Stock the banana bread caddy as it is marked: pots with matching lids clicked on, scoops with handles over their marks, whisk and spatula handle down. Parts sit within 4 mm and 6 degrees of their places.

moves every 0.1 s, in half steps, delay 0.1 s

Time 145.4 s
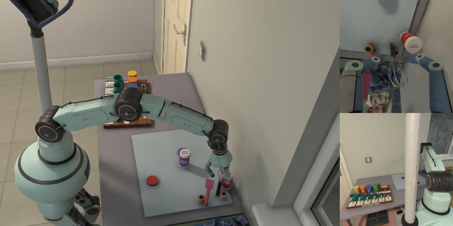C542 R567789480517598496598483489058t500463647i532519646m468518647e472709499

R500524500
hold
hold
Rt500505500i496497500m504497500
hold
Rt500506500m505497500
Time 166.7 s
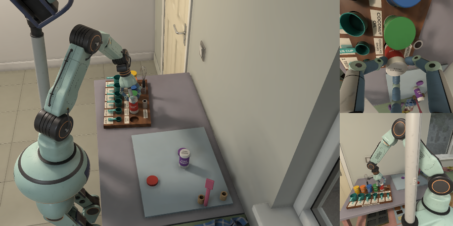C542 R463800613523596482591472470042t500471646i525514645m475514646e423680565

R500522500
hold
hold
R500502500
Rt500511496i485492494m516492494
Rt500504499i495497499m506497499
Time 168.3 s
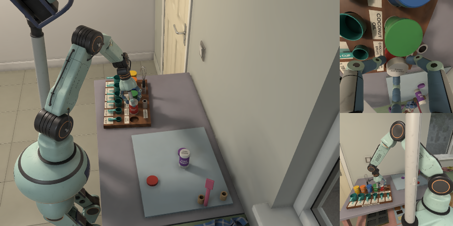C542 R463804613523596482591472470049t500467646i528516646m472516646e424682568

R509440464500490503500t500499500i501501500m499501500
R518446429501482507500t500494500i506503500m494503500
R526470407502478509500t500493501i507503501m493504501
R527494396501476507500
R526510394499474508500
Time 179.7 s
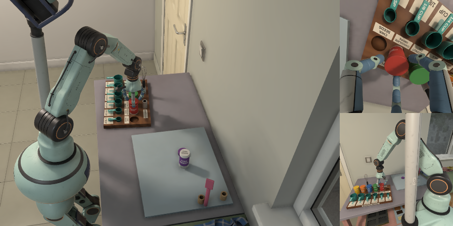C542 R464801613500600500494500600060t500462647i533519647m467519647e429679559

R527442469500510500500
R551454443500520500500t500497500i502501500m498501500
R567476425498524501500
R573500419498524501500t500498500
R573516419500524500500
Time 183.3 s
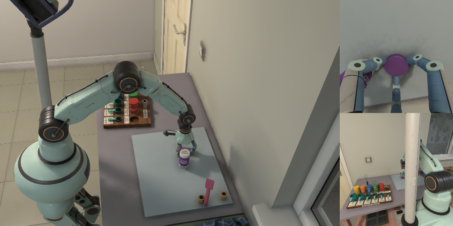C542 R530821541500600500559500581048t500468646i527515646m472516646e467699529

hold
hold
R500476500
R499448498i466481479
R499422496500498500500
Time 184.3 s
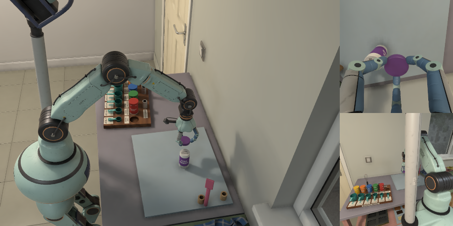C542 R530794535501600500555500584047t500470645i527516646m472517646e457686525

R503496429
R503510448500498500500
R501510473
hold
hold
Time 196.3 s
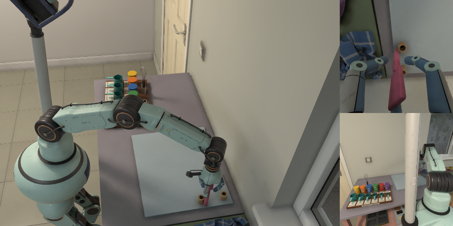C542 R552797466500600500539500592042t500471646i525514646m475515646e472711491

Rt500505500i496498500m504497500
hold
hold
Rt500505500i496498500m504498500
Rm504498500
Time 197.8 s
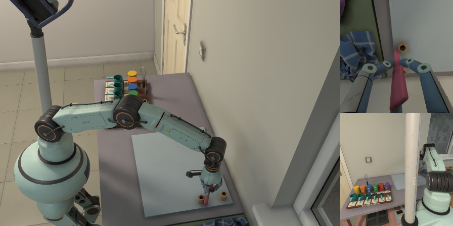C542 R552797466500600500539500592014t500487647i514509647m487508648e472711491

Rt500519489i477487484m523487484
Rt500518490
hold
Rt500517490
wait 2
R500476500
R501452502
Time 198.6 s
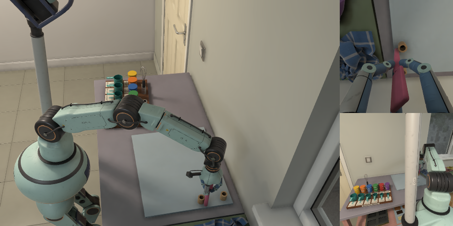C542 R552797466500600500539500592011t500488646i513508646m488507646e472711491

R506436508
R514440514
R525460523
R530484529
R521496522
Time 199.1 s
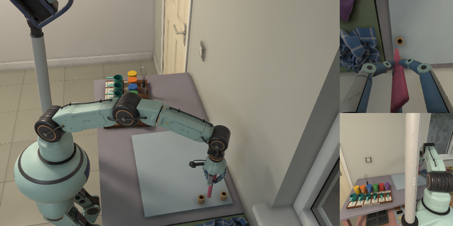C542 R555783469500600500539500592011t500488646i513508646m488507646e472710493

hold
hold
hold
R491496521500504500500
R479492547500508500500
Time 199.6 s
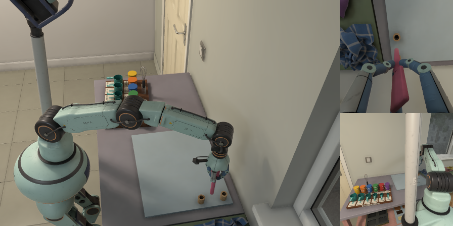C542 R558783472500600500539500592011t500488646i513508646m488507646e474714494

R464488572500510500500
R456490587500514500500
R451490594500516500500
R451492594503518500500
R450492595503520500500
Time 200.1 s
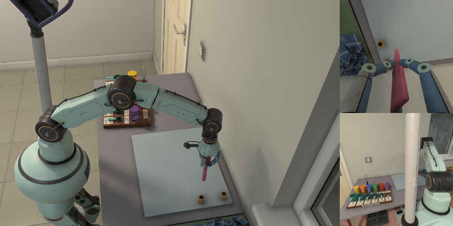C542 R548781491500600499549500587011t500488646i513508646m488507646e465696504

R449492594501520502500
R450492592501520502500
R451494594501522502500
R450494592500522500500
R449494594500522500500
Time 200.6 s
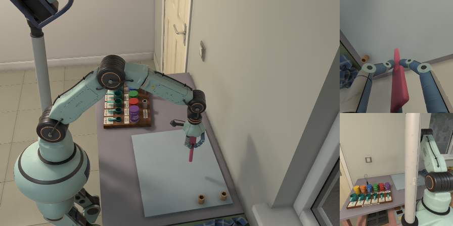C542 R535779516500600500565500576011t500488646i513508646m488507646e454683516

R449494591503522500500
R450494592503524500500
R450494592501524502500
R449494594501524502500
R450494592501524502500
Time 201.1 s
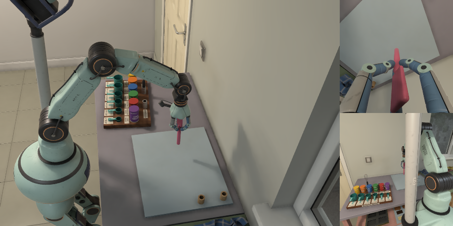C542 R521777541501600500580499560011t500488646i513508646m488507646e444675525

R450494592503524500500
R450494592503524500500
R450494592501524502500
R449494594501524502500
R450494592502522499500
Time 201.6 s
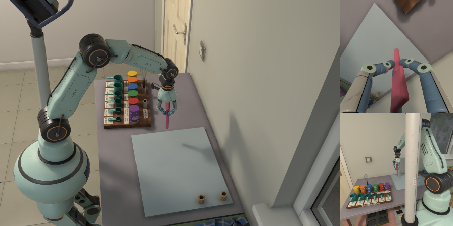C542 R507776567501600500591499541011t500488646i513508646m488507646e437672534

R449494594502520499500
R449494591501520502500
R450496592501520502500
R450498592503520500500
R450500592503518500500
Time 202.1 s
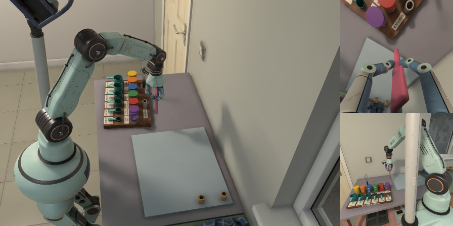C542 R493774592501600500598499522011t500488646i513508646m488507646e432672543

R450502592501516502500
R452508591501512502500
R455514586500510500500i477487484m522489485
R463518568
R473518549503502500500
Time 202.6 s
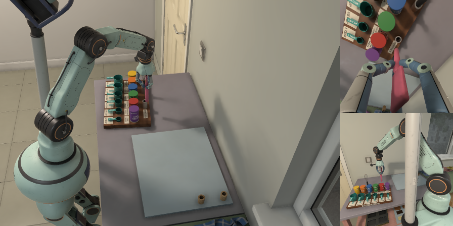C542 R480776616501600500600499508011t500489646i513508646m488507646e430677555

R487514524503500500500
R497510505
hold
hold
R500500500
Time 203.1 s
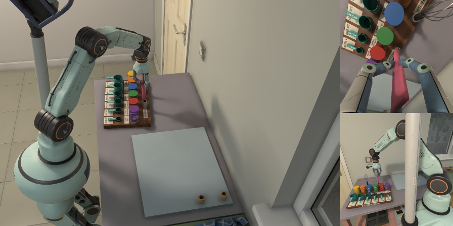C542 R476780623502600501600498508011t500489646i513508646m489507646e430679559

hold
hold
R506502498
R509506495
R507508496
R503508497
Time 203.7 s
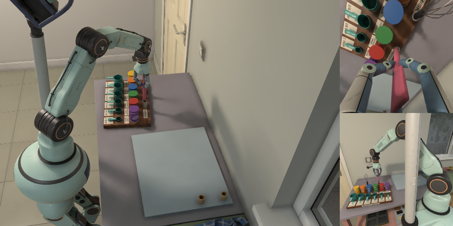C542 R477780622501600501600499508011t500489646i513508646m489507646e430679559

R500506500
R500508500
R500512500
R500514500
hold
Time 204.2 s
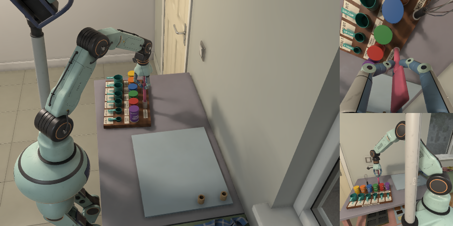C542 R478783622502600501600498508011t500489646i513508646m489507646e431680559

hold
hold
R500522500
R500542500
R501548502500502500500t501516491i476487483
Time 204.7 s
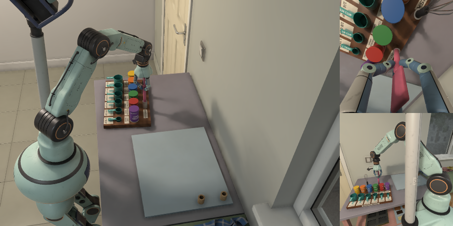C542 R477787622501600501600499508011t500489646i513508646m489507646e432681560

R501540502501502502500
R500524500
R500508500500500500500
hold
hold
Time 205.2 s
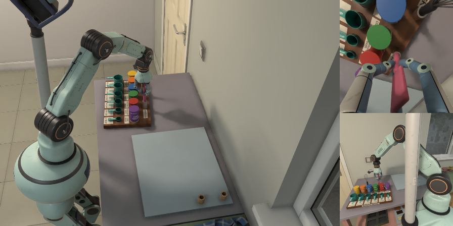C542 R478794622501600501600499507011t500489646i513507646m489507646e434684563

Rt501512494i482490489m517491490
Rt500504498i493496497m506497497
Rt500499500i501500500m499500500
Rt500497500i503502500m497502500
Rt500495500i504502500m496502500
Rt500484500i513508500m487507500
Ri511507500
Ri507504500m492505500
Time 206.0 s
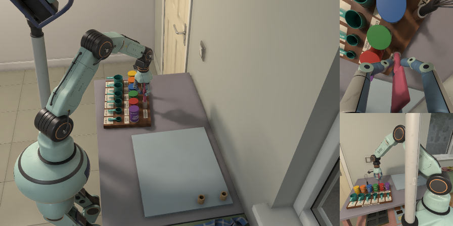C542 R478794622501600501600499507024t500481646i518510646m483510646e434684563

Rt500497500
hold
hold
hold
hold
hold
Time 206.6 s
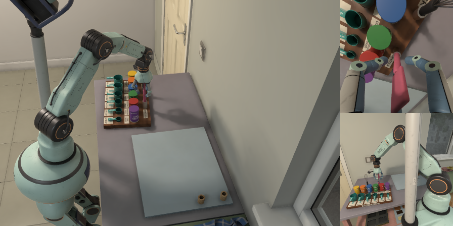C542 R478794622501600501600499507042t500471646i525515646m475514646e434684563

hold
R500476500
R500448500
R500420500
R500404500500498500500
R498404501500492500500
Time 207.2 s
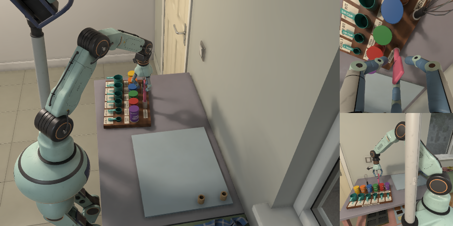C542 R478781622501600501600499507042t500471646i525515646m475514646e431680560

R495414504498484501500
R491440511498474501500
R486462514498468501500t500493500i506503500m494503500
R485478516500464500500t500481500i516509500m483509500
R483484517500464500500t500470500i526515500m474515500
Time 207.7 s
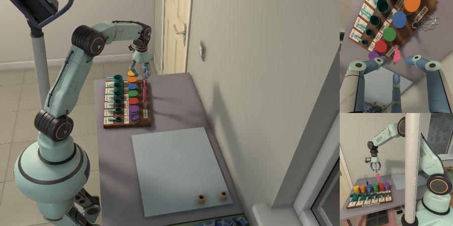C542 R475764625500600501596499528048t500468646i528516646m473516646e427676556

R483488517500464500500t500464500i532518500m468519500
R480492517500464500500t500463500i530518501m470518501
R477494517500464500500t500476500i522513500m478513500
R477494517498464501500i513508499m487507499
R475496516498464501500t500497499i505503499
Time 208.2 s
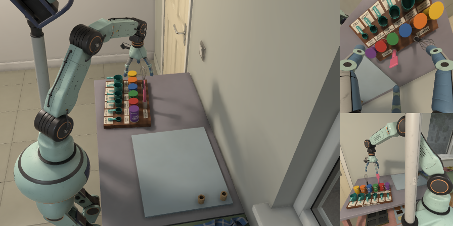C542 R470761629500600501581499559142t500419647i568539647m432540648e425676558

R469498516500464500500
R459498514500464500500
R449498514500464500500
R432500513500464500500
R416502509500466500500
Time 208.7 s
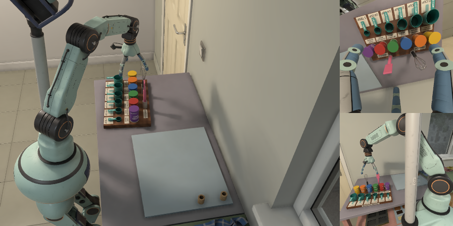C542 R459760633500600500556500583142t500418646i571541647m429541647e421675559

R406504504500474500500
R403504501500484500500
R419504498498492501500
R442504497
R472504498
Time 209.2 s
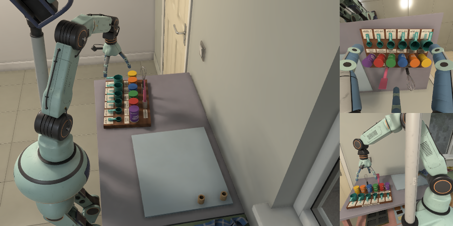C542 R436761634501600500541500591142t500418646i571541647m429541647e412670556

hold
R500500500
hold
hold
hold
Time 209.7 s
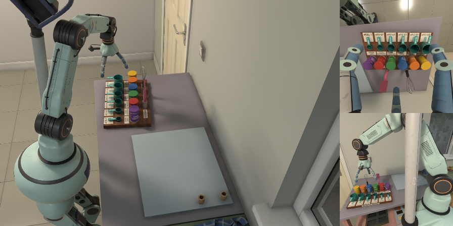C542 R433762634500600500541500591142t500418646i571541647m429541647e410669555

hold
hold
hold
hold
hold
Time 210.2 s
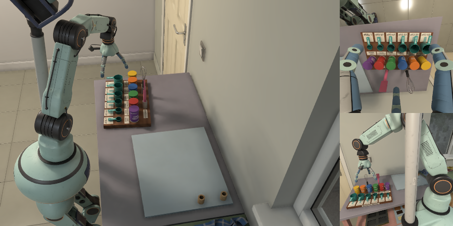C542 R434762634500600500541500591142t500418646i571541647m429541647e410669555

done
